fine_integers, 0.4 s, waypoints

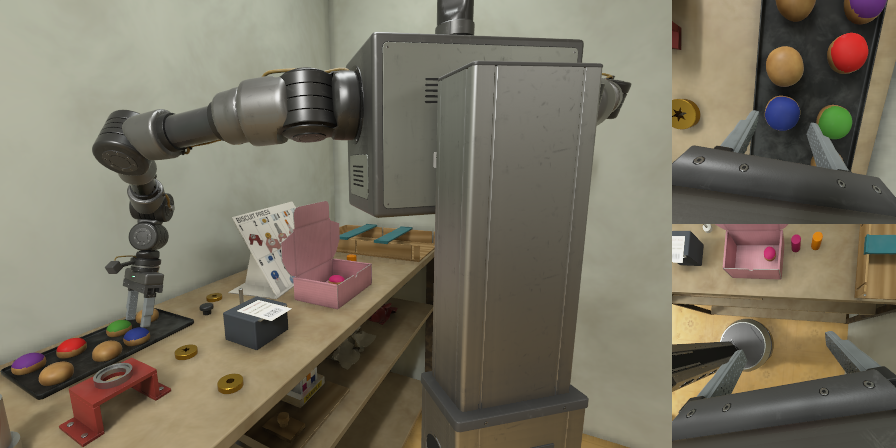R 443 -259 368, 18 38 -91, 91 -43 0, 110. L 354 680 60, -19 19 -96, 73 68 -1, 68. Base. Camera -550 334 440, 97 -18 -18, -19 -98 -3
44342,-25869,36846,-24149,-15332,-5309,11000,35398,67954,6048,-11509,-26507,-1427,6823,0,0,0

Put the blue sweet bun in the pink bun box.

44360,-25878,36836,-24145,-15320,-5310,11000,34767,68609,2222,-11502,-26532,-1545,6023,-34,0,-8
